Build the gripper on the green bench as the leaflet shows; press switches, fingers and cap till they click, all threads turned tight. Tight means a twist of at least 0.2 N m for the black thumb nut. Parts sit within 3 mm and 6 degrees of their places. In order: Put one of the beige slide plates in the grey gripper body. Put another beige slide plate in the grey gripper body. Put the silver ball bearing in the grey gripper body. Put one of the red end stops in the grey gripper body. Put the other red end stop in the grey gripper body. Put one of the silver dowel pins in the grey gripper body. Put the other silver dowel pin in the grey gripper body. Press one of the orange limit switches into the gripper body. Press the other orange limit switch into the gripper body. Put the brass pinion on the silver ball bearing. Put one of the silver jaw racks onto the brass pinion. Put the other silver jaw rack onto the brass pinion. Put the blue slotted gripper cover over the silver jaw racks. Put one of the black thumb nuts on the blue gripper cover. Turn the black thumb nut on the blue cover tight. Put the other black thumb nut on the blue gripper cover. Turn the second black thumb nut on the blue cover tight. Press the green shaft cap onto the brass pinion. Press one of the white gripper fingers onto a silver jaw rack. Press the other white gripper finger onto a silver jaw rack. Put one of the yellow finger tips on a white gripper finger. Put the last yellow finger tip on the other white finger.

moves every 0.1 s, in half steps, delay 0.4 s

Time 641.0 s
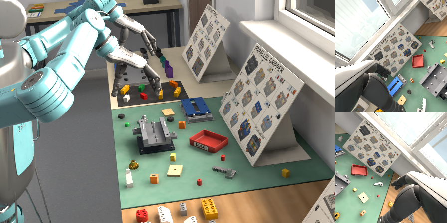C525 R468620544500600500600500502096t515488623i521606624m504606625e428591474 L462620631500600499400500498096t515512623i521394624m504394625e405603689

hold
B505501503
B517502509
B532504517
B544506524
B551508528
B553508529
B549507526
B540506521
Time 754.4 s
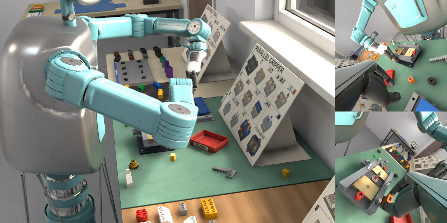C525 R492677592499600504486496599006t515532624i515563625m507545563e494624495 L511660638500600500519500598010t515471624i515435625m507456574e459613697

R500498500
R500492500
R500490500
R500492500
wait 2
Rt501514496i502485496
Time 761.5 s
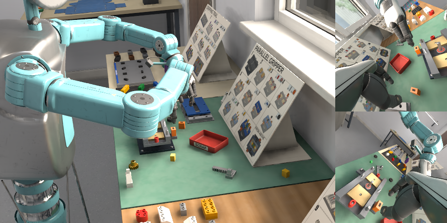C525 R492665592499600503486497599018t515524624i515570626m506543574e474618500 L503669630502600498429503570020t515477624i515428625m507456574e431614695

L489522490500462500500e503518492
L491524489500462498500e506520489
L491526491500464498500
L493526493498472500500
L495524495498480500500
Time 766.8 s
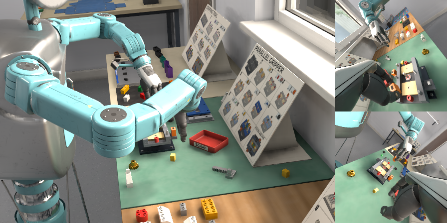C525 R498660552500600500486500599018t515524624i515570626m506543574e462614472 L473663612503600497443504582007t515468624i516436625m507455563e426611699

L458526478500534500500
L466534481500530500500
L478538487500520502500
L489532494500510502500
L496516499
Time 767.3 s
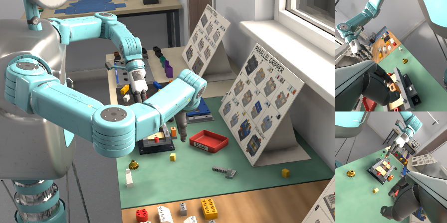C525 R498660552500600500486500599018t515524624i515570626m506543574e462614472 L461666606502600496473504596007t515468624i516436625m507455563e428612698

R500500500
hold
hold
L500504500502500498500
L502510500
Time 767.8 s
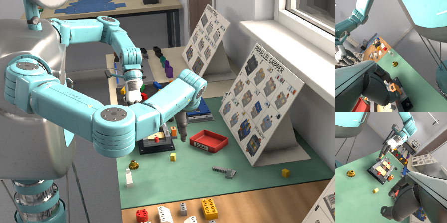C525 R498660552500600500486500599018t515524624i515570626m506543574e462614472 L458672605500600496482504598007t515468624i516436625m507455563e429615696

L500510500
L500508500
L500508500
L500510500
Lt502486496
hold
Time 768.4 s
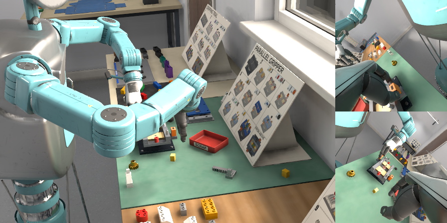C525 R498660552500600500486500599018t515524624i515570626m506543574e462614472 L458674605501600497482503598007t515468624i516436625m507455563e429616696

hold
L500506500t503479492i503520493
L500512500t504473489i504526489
L500514500
L500516500t503473489i503527489
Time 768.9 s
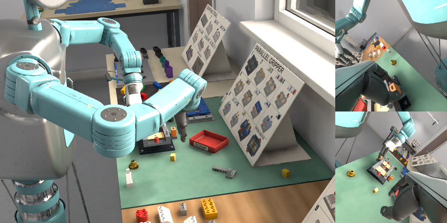C525 R498660552500600500486500599018t515524624i515570626m506543574e462614472 L458675605501600497482503598007t515468624i516436625m507455563e429617696

L498520500
L496524499502500500500
L500524500
hold
hold
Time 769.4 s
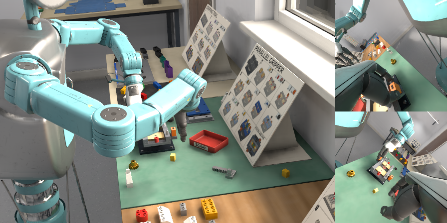C525 R498660552500600500486500599018t515524624i515570626m506543574e462614472 L458677605502600496482504598006t515468624i517438625m507455563e429618696

L500514502e502498500
L500506502
L502498502
L502492502
L502492500
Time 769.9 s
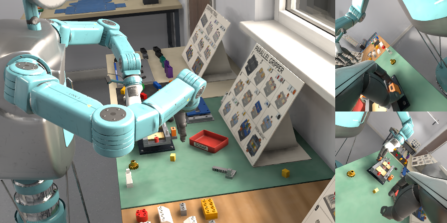C525 R498660552500600500486500599018t515524624i515570626m506543574e462614472 L458677604502600497482503598007t514469624i516438625m507455563e429618696

hold
hold
Lt502485495i502514495
Lt499500500i500501500
Lt500501500i500499500
Lt500501500i500498500
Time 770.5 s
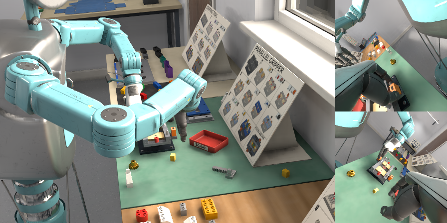C525 R498660552500600500486500599018t515524624i515570626m506543574e462614472 L458677605501600497482503598007t514468624i516438625m507455563e430617696

Lt500501500i500498500
Lt500502500i500498500
Lt501507500i500494500m500501504
Li499495500m500501506
Lt501504500i499497500m500500506
Lm499500506
L500490500m499500505
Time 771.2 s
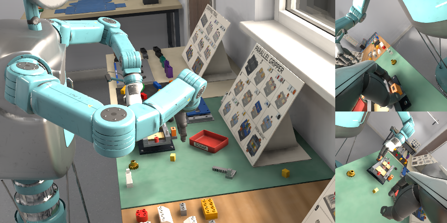C525 R498660552500600500486500599018t515524624i515570626m506543574e462614472 L458676605502600497482503598012t514472625i516434625m507455563e430617696

L500470500m500500502
L500454500m500500502
L498448500m500500502
L500458500
L500480500
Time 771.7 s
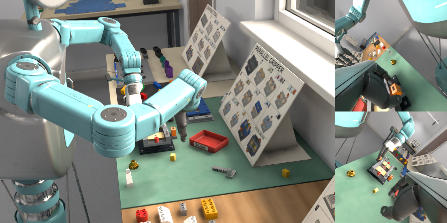C525 R498660552500600500486500599018t515524624i515570626m506543574e462614472 L458674605502600497482503598019t515477625i515430625m506456572e430615696

hold
hold
L500500500
Lt500503500i500495501m500500504
Lt500514502i502486502m499495523
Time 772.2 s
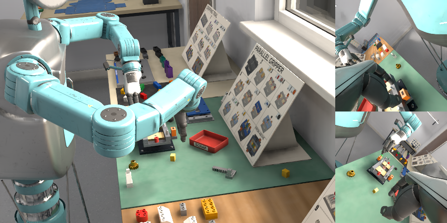C525 R498660552500600500486500599018t515524624i515570626m506543574e462614472 L458665605502600497482503598019t515477625i515430625m506456574e430611697

Lt500526501i505474501m498472544
Lt500530498i505472498m499449545
Lt501522496i506481497m501444527
Li505489497m502467508
Lm502482500
Lt500502500
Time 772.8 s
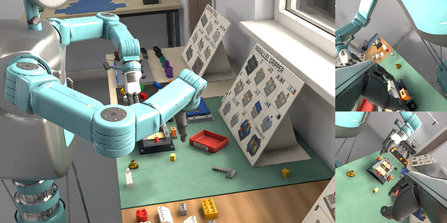C525 R498660552500600500486500599018t515524624i515570626m506543574e462614472 L458665605502600497482503598066t515500626i519405627m504433617e430611697

hold
Lm500498500
hold
hold
hold
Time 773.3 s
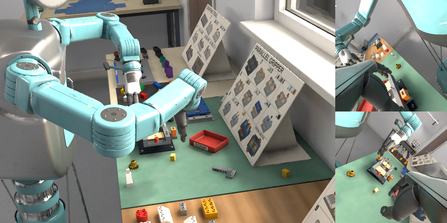C525 R498660552500600500486500599018t515524624i515570626m506543574e462614472 L458665605502600497482503598096t515512623i524394624m507395625e430611697

L499498492t500497501i500508501m500503500
L500498482t500492501i500513501m500509500
L501498474500502500500t500489501i500515501m500512500
L500498470498502500500t500488500i500513500m500512500
L499500464498502500500t500488500i500513500m500512500
L500502458500502500500t500488500i500512500m500512500e534500468
L502502456500504500500t500486500i500512500m500512500
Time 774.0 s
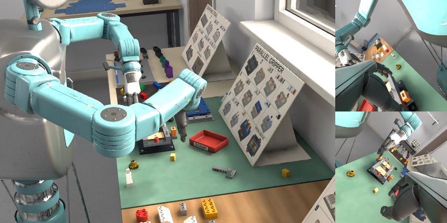C525 R498660552500600500486500599018t515524624i515570626m506543574e462614472 L458664602502600497482503598090t515507624i524405625m506400625e433612694

L502504454t500488500i500512500m500512500
L500506454498502500500t500489500i500507500m500512500
L500508454498504500500t500490500i500505500m500511500
L500510454t500492500i500503500m500505500
L500512454500504500500t500497500m500504500
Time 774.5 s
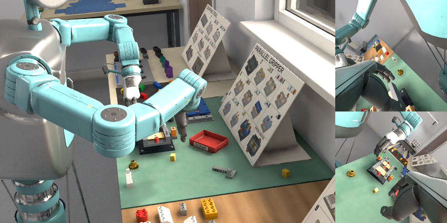C525 R498660552500600500486500599018t515524624i515570626m506543574e462614472 L459665591501600497485503599052t515488624i524424625m506418625e441613686

L500514456t500501500i500501500m500501500
L500516456498502500500t500496499i500503499m500504499
L500518458498502500500t500498500i500501500m500501500
L502520458498504500500t500496500i500501500m500502500
L501522460t500493499i499503500m500503499
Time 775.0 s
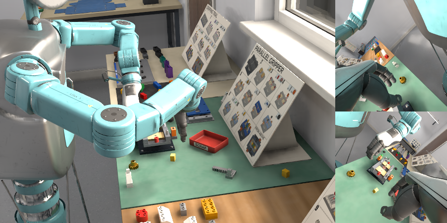C525 R498660552500600500486500599018t515524624i515570626m506543574e462614472 L458667579501600496488504599031t515476624i524431625m506430625e448617675

L501524464t500501500i500499500m500499500
L500526470500502500500t500502500e510512469
L499526474m500498501e507510475
L500524482
L500522488
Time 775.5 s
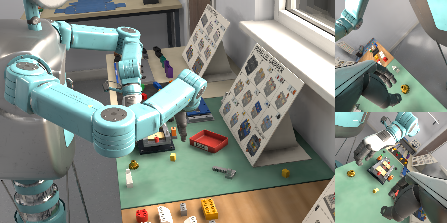C525 R498660552500600500486500599018t515524624i515570626m506543574e462614472 L459673568500600495490505599022t515471624i523434625m506434625e452622665

L501518494
L501514496
hold
hold
hold
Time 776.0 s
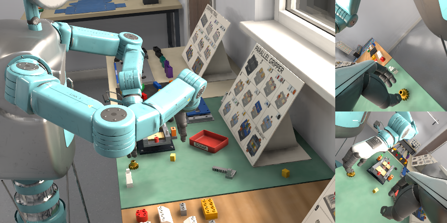C525 R498660552500600500486500599018t515524624i515570626m506543574e462614472 L459679562500600496491504600028t515475624i524432625m506432625e453625660

L500516502500502500500
L500530502
L500532500
L500524498498500500500
L500514500
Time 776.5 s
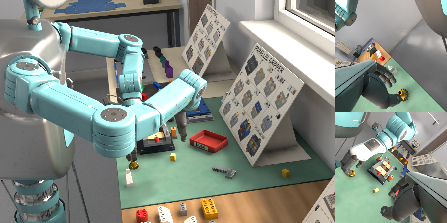C525 R498660552500600500486500599018t515524624i515570626m506543574e462614472 L459681562500600495491505600028t515475624i524432625m506432625e452626660

hold
hold
hold
Lt500495500i500504500m500505500
hold
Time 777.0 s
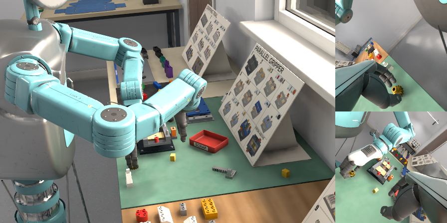C525 R498660552500600500486500599018t515524624i515570626m506543574e462614472 L459687562500600495492505600028t515475624i524432625m506432625e451629659

Li500504500m500506500
Lt500496500i500504500m500506500
Li500504500m500506500
Lt500497500i500504500m500506499
Lt500496500i500505500m500506499
Lt500498500i500505500m500503500
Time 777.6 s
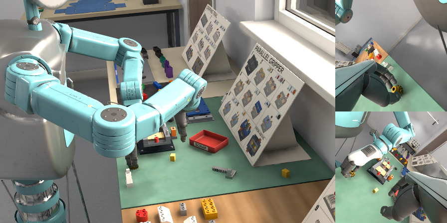C525 R498660552500600500486500599018t515524624i515570626m506543574e462614472 L459687562500600495492505600017t515470624i524436625m506438626e451629659

Lt500501500i500505500m500499500
Li500505500m500499500
L500502500t500499500i500502500m500501499
Lt500492498i499502499m500505498
Lt501487496i499503498m500507497
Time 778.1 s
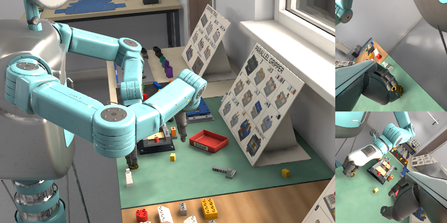C525 R498660552500600500486500599018t515524624i515570626m506543574e462614472 L459687562500600495492505600010t516468625i524443626m506443626e451629659

L500500500t501489497m500505498
L500490500t501489497i499504498m499505498
L500474500
L500464500m499506498
L500458500t500490497
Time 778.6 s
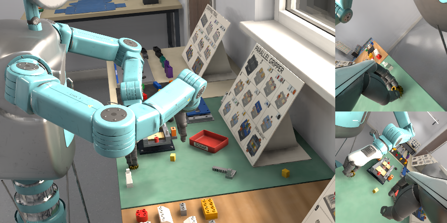C525 R498660552500600500486500599018t515524624i515570626m506543574e462614472 L459687562500600495492505600007t516466624i524444625m507444625e451629659

L500466500
hold
Lt500488496i499505498m500507496
Lt500487496i499506498
Lt500485495m500508496
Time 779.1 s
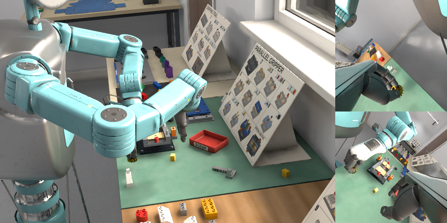C525 R498660552500600500486500599018t515524624i515570626m506543574e462614472 L459679562500600495492505600006t516466624i524444625m506444626e453625660

L503490506
L510474519500498498500
L515458536500496498500
L523448554502496498500
L528446564502496498500e486452557
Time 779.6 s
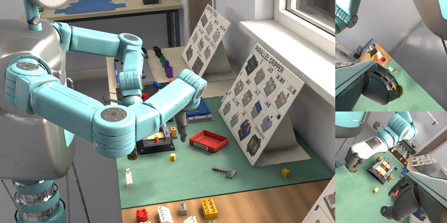C525 R498660552500600500486500599018t515524624i515570626m506543574e462614472 L459678563500600495492505600006t516466624i524445625m507444625e453624661

L531450571500494498500e478454562
L534456577500492498500
L536464581502494498500
L534478579503494496500
L533494571503494496500
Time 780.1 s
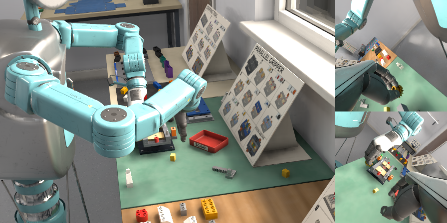C525 R498660552500600500486500599018t515524624i515570626m506543574e462614472 L465665577503600495488505599006t516466624i524445625m507444625e449614674

L525510556502496498500
L516524534502496500500
L506524515
L501512504
hold
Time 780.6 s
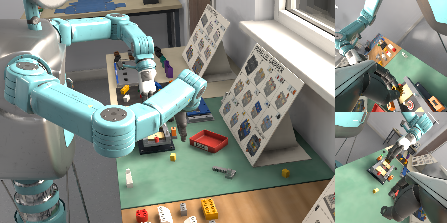C525 R498660552500600500486500599018t515524624i515570626m506543574e462614472 L474661596506600497483504598006t516466624i524445625m507444625e440611687

hold
L500506500500496500500
L500510500500492500500
L500510500
L500508500500496500500
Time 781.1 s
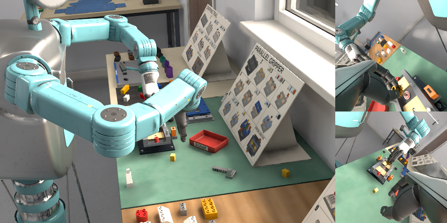C525 R498660552500600500486500599018t515524624i515570626m506543574e462614472 L475664598506600497481504598006t516466624i524445625m507444625e439612688

L500508500
L500508500500500500500
hold
hold
hold
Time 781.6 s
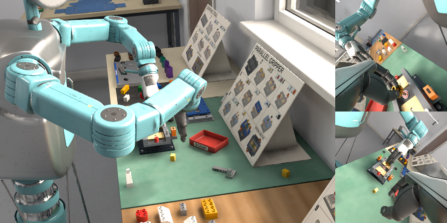C525 R498660552500600500486500599018t515524624i515570626m506543574e462614472 L475666598506600498477504597006t516466624i524445625m507444625e439613688

L500510500
L500520500
L500524498
L500524498
L500522500t502485495i498505498m499509496
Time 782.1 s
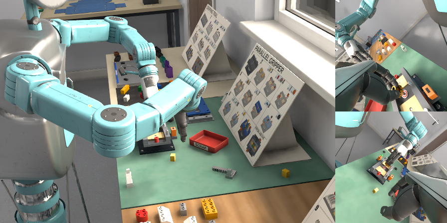C525 R498660552500600500486500599018t515524624i515570626m506543574e462614472 L475668598506600498477504597006t516466624i524445625m507444625e439614688

L500518500
hold
L500502500
hold
hold
